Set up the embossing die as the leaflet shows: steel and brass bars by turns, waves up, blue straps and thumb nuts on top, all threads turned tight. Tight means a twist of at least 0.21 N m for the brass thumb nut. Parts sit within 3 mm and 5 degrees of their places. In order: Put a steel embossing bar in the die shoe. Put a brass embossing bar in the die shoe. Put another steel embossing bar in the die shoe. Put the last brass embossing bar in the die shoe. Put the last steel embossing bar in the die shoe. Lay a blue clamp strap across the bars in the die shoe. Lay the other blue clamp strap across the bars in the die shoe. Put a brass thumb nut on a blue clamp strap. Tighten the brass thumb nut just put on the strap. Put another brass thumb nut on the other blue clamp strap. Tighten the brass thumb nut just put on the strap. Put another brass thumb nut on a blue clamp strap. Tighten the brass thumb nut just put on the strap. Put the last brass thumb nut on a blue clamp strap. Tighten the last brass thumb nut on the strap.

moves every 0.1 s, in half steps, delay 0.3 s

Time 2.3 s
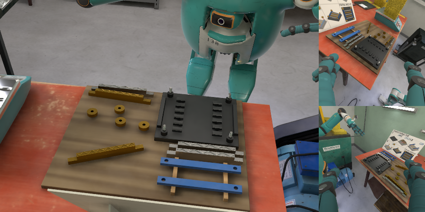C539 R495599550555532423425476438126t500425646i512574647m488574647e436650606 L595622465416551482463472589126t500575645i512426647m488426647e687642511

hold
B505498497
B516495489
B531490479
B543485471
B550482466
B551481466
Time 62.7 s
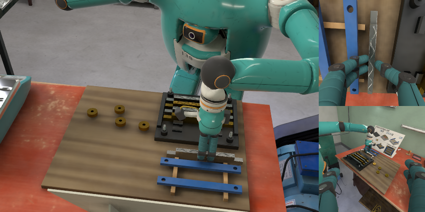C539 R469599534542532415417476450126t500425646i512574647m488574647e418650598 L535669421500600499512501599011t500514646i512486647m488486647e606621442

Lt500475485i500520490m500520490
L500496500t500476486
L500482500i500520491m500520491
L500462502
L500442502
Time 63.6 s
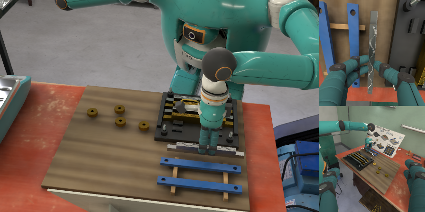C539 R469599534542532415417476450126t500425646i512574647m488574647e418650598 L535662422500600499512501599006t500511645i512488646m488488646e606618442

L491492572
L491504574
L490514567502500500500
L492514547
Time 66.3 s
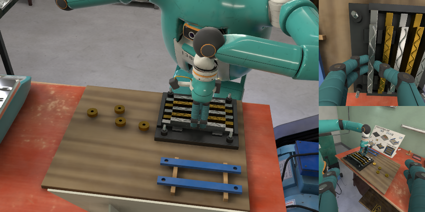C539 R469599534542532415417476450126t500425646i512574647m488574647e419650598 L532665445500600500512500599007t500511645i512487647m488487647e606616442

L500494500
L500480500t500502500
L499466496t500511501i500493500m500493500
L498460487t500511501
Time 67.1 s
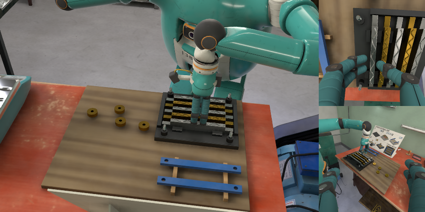C539 R469599534542532415417476450126t500425646i512574647m488574647e419650599 L531658444500600500513500599022t500520645i512481647m488481647e605613443

L488508400
L492516411
L494518431
L495516456
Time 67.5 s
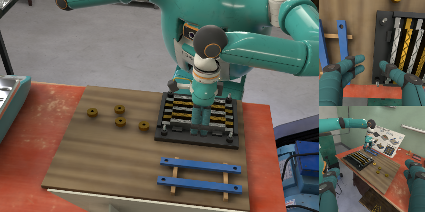C539 R469599534542532415417476450126t500425646i512574647m488574647e419650599 L530656429500600500512500599029t500523645i512478647m488478647e602613442

L497512475
hold
hold
L500500500
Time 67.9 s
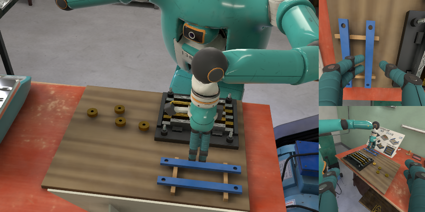C539 R469599534542532415417476450126t500425646i512574647m488574647e419650599 L528659413500600500512500599029t500523645i512477647m488477647e596614442

hold
L500508500
L500520502
L500530502
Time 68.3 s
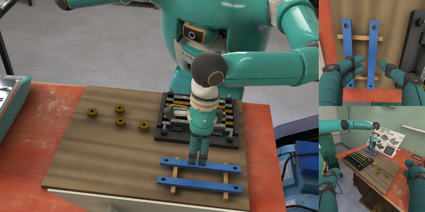C539 R469599534542532415417476450126t500425646i512574647m488574647e419650599 L528660412500600500512500599029t500523645i512477647m488477647e596614442

L500532500
L500530500
L500524500
L500514500
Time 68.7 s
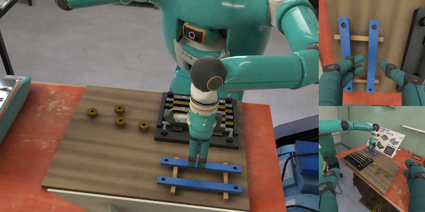C539 R469599534542532415417476450126t500425646i512574647m488574647e419650599 L528664412500600500512500599029t500523645i512477647m488477647e596616442

hold
L500502500
hold
hold
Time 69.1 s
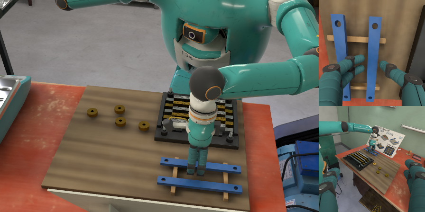C539 R469599534542532415417476450126t500425646i512574647m488574647e419650599 L528669412500600500512500599029t500523645i512477647m488477647e597619442

Lt500492500i500509500m500508500
Lt500497499i500503499m500502499
Lt500489496i500509497m500509497
Lt500499500i500505500m500505500
Lt500502501i500503501m500503501
Lt500496499i500502499m500502500
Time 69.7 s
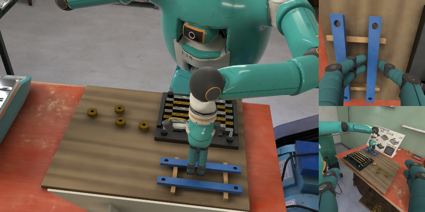C539 R469599534542532415417476450126t500425646i512574647m488574647e419650599 L528670412500600500512500599021t500519645i512482647m488481647e597619442

Lt500485494i500509496m500509496
Lt500475488i500516492m500515492
L500490500i500517493m500516493
L500474500t500476488i500519492m500518492
L500456500t500477489m500518493
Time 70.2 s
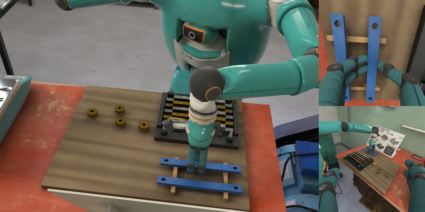C539 R469599534542532415417476450126t500425646i512574647m488574647e419650599 L528670412500600500512500599016t500517645i512484646m488484646e597619442

L502442502498498500500
L506446509498490500500
L512464519500478500500
L520482531502464500500
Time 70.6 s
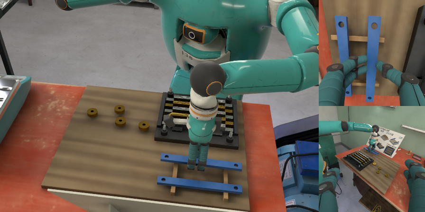C539 R469599534542532415417476450126t500425646i512574647m488574647e419650599 L528665412500600500512500599014t500516644i512485646m488484646e596616442

L528492543502452500500e544490503
L534498552500442498500
L537498557500438498500
L537500559502434498500
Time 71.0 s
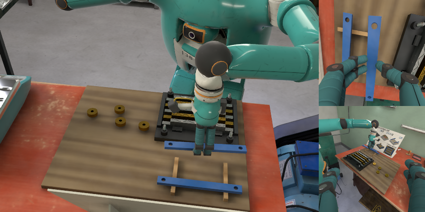C539 R469599534542532415417476450126t500425646i512574647m488574647e419650599 L531656416500600499495501600014t500515644i512485646m488484646e600613442

L537498557502434500500
L537498557500434500500
L537500557502434498500
L537502557502434498500
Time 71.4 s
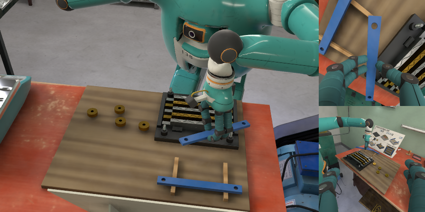C539 R469599534542532415417476450126t500425646i512574647m488574647e419650599 L539656428500600499451501587014t500515644i512485646m488484646e611611443

L537504557502436500500
L534508552502440500500
L530510545502448498500e533488511
L521508535500460498500
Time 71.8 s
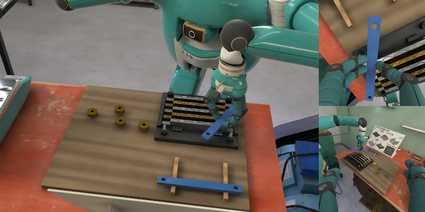C539 R469599534542532415417476450126t500425646i512574647m488574647e419650599 L547657441500600499416501554014t500515644i512485646m488484646e620611446

L514504521500474500500t500478489m500519491
L508500510502486500500
L503502505
hold
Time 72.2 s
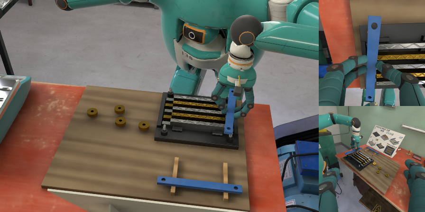C539 R469599534542532415417476450126t500425646i512574647m488574647e419650599 L553659451500600500402500518014t500515644i512485646m488484646e628609448

hold
hold
L498500500
L496504499504500499500
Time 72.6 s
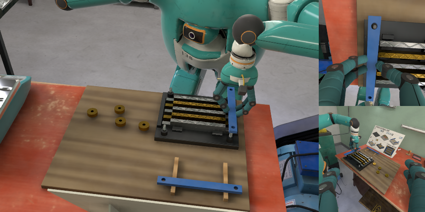C539 R469599534542532415417476450126t500425646i512574647m488574647e419650598 L554660452500600500401500511014t500516644i512485646m488484646e629609448

L498508500
L500510500
L500510500
L500510500
L500510500
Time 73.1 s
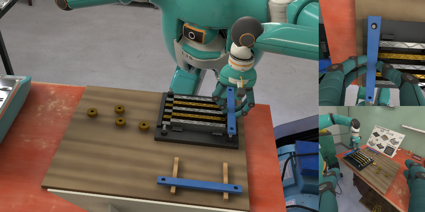C539 R469599534542532415417476450126t500425646i512574647m488574647e419650599 L554661452501600502401500512014t500516644i512485646m488485646e628609448

L500510500
L500510500
L500510500
L500510500
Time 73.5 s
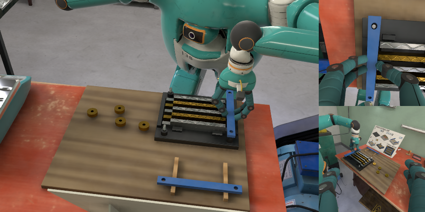C539 R469599534542532415417476450126t500425646i512574647m488574647e419650599 L554663452501600502401500512014t500516644i512485646m488485646e628611448

L500510500
L500506500
hold
L500498500
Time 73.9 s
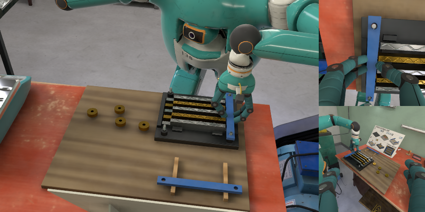C539 R469599534542532415417476450126t500425646i512574647m488574647e419650599 L554665452501600502401500512014t500516644i512485646m488484646e628612448

hold
hold
hold
hold
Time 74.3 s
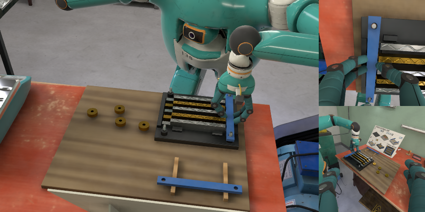C539 R469599534542532415417476450126t500425646i512574647m488574647e419650599 L554666452501600502401500512014t500516644i512485646m488485646e628612448

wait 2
L502500500500502500500
hold
L502504500
hold
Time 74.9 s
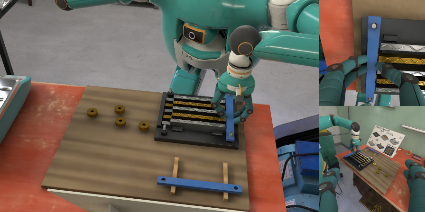C539 R469599534542532415417476450126t500425646i512574647m488574647e419650599 L554666452501600502401500512014t500516644i512485646m488485646e628612448

L500504500
hold
hold
L500498500
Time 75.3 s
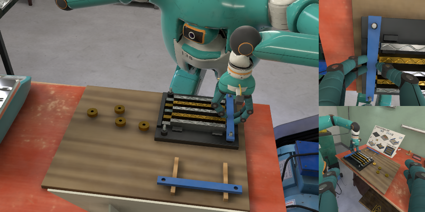C539 R469599534542532415417476450126t500425646i512574647m488574647e419650599 L554666452501600502401500512014t500516644i512485645m488485646e628612448

hold
hold
L500500500
Lt500486494i500511496m500512495
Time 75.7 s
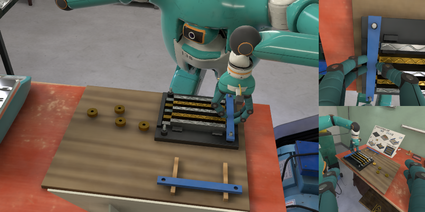C539 R469599534542532415417476450126t500425646i512574647m488574647e419650599 L554666452501600502401501512014t500516644i512485646m488485646e628612448

Lt500498499i500502499m500502499
L500496500t500501500i500499500m500499500
L500484500
L498468498
L497454493500506500500t500501500i500498500m500498500
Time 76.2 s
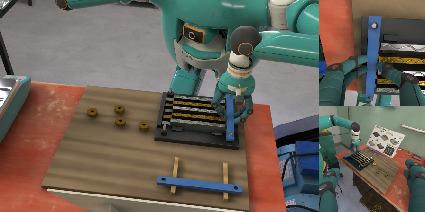C539 R469599534542532415417476450126t500425646i512574647m488574647e419650599 L554666452501600502401500512015t500516644i512484646m488484646e628612448

L491456482500516500500t500504500i500496500m500496500
L481474461500532500500t500505501i500495501m500495501
L468490438500550500500t500504501
L456498415500570502500t500503501
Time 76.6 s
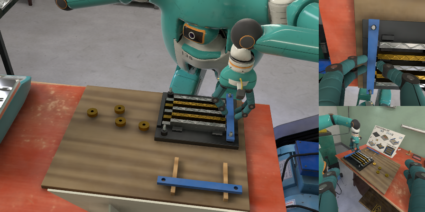C539 R469599534542532415417476450126t500425646i512574647m488574647e419650599 L554660451501600502401500514017t500517644i512483646m488483646e628610448

L449500402498582502500
L444502395498588502500i500499500m500499500e428508483
L446504395498586502500t500501500e429500489
L448506395497584504500
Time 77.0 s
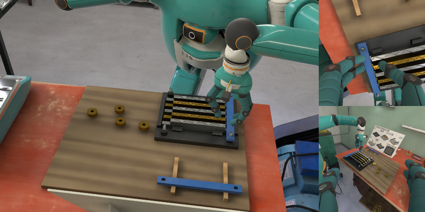C539 R469599534542532415417476450126t500425646i512574647m488574647e419650599 L547656439501600502412500548027t500522645i512479646m488478647e620611445

L449510400497584504500
L455520411496576501500
L459516422495564503500
L472514445498546502500
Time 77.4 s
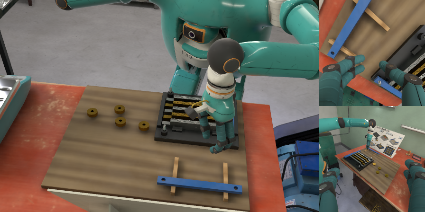C539 R469599534542532415417476450126t500425646i512574647m488574647e419649599 L536656416501600502460499592029t500523645i512478647m488478647e603612443

L483508466498528502500
L491504484498512502500
L497502495498504500500
L500500498
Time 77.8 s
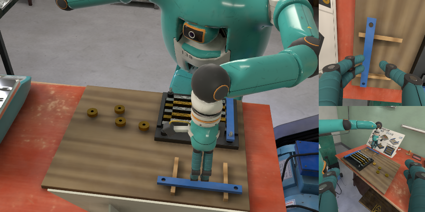C539 R469599534542532415417476450126t500425646i512574647m488574647e419650599 L528660400500600501506499600029t500524645i512478647m488478647e587613443

hold
L500502500
L500514500
L502528500498500500500
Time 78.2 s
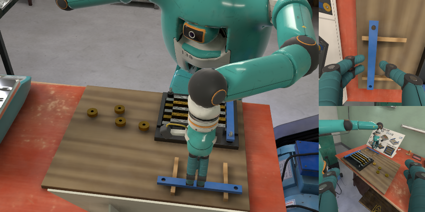C539 R469599534542532415417476450126t500425646i512574647m488574647e419650599 L527660398500600500512500599029t500524645i512478647m488478647e584612444

L502532500
L500532500
L500526500
L500520500
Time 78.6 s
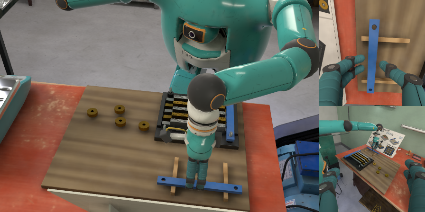C539 R469599534542532415417476450126t500425646i512574647m488574647e419650599 L527664398501600499512501599029t500524645i512478647m488478647e585614444

L500512500
hold
hold
hold
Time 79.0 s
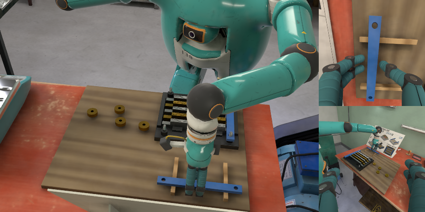C539 R469599534542532415417476450126t500425646i512574647m488574647e419650599 L527669397501600499512500599029t500524645i512478647m488478647e585617443

Lt500492500i500508500m500509500
Lt500497499i500502499m500502499
Lt500489496i500509497m500509497
Lt500495500i500505500m500505500
Lt500502501i500503501m500503501
Lt500496498i500503499m500503499
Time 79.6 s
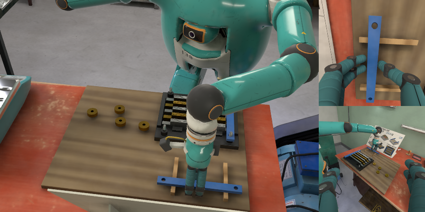C539 R469599534542532415417476450126t500425646i512574647m488574647e419650599 L527670397501600499512501599021t500519645i512482646m488482647e585617443

Lt500485493i500510495m500510495
Lt500475488i500516492m500517492
L500490500t500477489i500516493m500516493
L500474500t500477489i500517493m500517493
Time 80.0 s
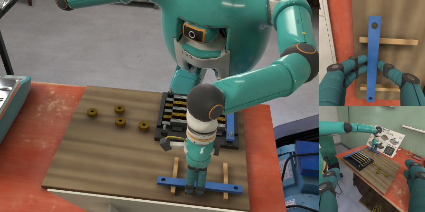C539 R469599534542532415417476450126t500425646i512574647m488574647e419650599 L527670397500600499512501599017t500518645i512484646m488484646e585617443

L500456500500502500500
L499442504500504500500m500518493
L497444516500510500500
L494462531500520500500
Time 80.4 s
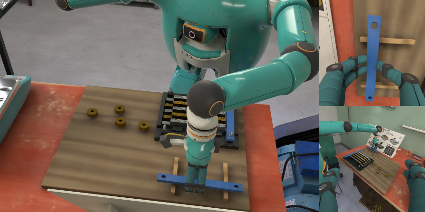C539 R469599534542532415417476450126t500425646i512574647m488574647e419650599 L527666397501600499512501599014t500516644i512485645m488485646e585616443

L490482551500534500500
L486494571500548500500
L482498586502558500500
L481498592502562500500
